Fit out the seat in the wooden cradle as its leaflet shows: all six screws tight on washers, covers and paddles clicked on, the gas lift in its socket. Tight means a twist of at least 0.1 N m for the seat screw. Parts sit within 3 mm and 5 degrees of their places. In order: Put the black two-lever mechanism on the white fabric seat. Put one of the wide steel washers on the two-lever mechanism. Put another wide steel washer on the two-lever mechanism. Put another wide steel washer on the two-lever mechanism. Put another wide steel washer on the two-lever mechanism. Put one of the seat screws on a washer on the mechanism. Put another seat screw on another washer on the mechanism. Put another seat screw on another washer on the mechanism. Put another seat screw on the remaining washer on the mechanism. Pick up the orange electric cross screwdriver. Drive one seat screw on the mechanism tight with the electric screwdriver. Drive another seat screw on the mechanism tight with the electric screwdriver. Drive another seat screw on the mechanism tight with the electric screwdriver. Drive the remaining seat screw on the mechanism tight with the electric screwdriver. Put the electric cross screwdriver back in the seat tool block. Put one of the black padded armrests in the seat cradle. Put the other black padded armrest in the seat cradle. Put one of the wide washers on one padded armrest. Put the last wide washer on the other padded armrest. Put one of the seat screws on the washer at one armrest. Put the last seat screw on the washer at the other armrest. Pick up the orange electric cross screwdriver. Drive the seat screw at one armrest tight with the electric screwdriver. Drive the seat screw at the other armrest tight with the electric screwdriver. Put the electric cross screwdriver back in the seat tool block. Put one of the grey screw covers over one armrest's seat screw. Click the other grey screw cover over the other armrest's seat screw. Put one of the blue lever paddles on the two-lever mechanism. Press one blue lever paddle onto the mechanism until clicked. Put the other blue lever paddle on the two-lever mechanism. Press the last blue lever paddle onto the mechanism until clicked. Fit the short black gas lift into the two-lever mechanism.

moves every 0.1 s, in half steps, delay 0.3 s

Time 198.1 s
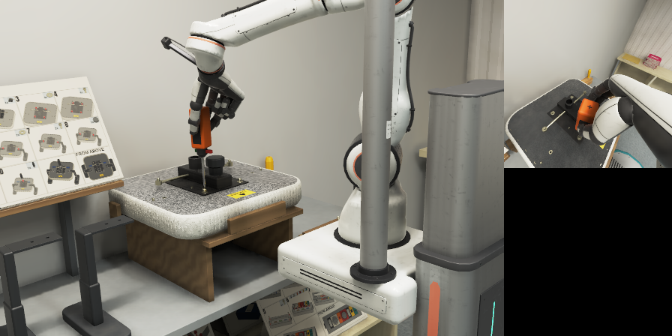C517 R465588633465592520549500587035t521537677i534593678m508594677r486561579l469560572e571508560

hold
R501504498
R501508496
R500510497
R501508498
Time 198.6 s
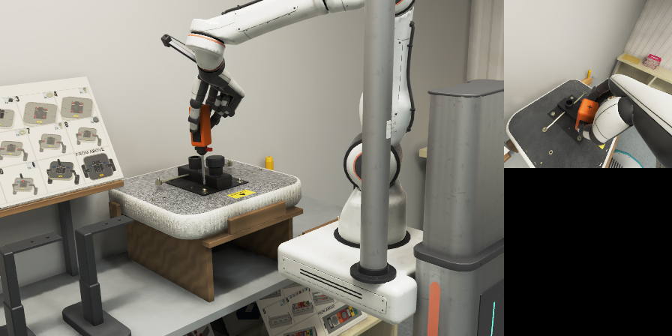C517 R465588633465592520549500587035t521537677i534593678m508594677r486561579l469560572e571508560

R503506500
R503504500
R502506501
hold
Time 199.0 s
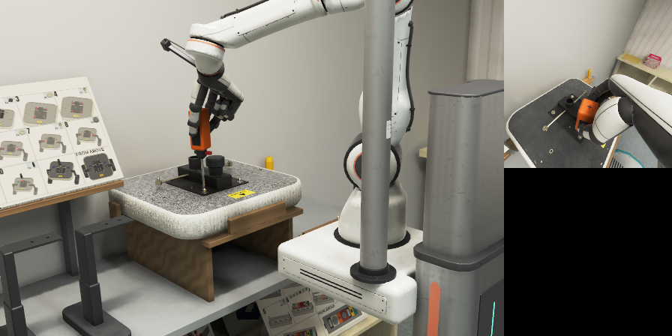C517 R464589632465592520549499587035t521537677i534593678m508594677r486561579l469560572e571508560

hold
hold
hold
R503504500
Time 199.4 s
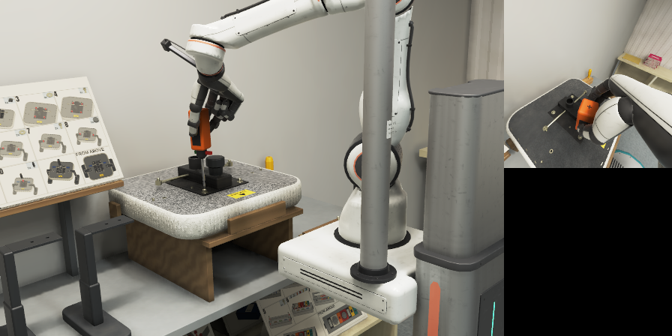C517 R464590632465591520549499587035t521537677i534593678m508594677r486561579l469560572e571508560

hold
hold
R502506501
R502508501
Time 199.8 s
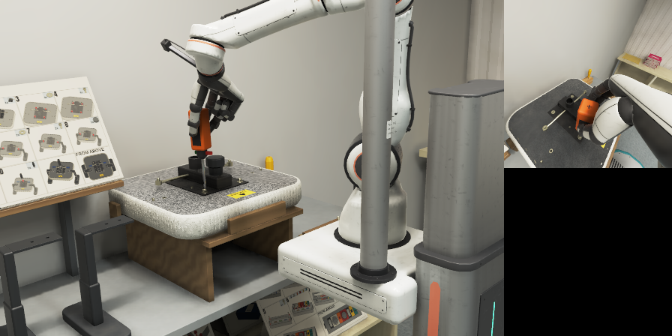C517 R464590632465592520549500587035t521537677i534593678m508594677r486561579l469560572e571508560

R503512500
R502508501
R503510500
hold
